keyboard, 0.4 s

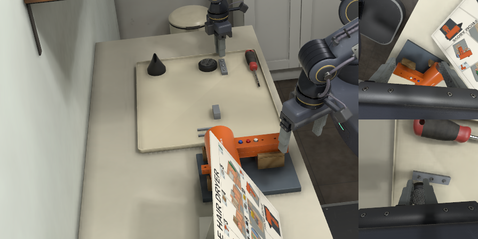R 52 997 1776, 0 100 0, 33 0 -95, 18. L 199 833 1062, -11 98 17, -85 0 -53, 90. Base. Camera 1810, -5 58 81, 100 9 0

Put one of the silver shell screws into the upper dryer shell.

R> s1
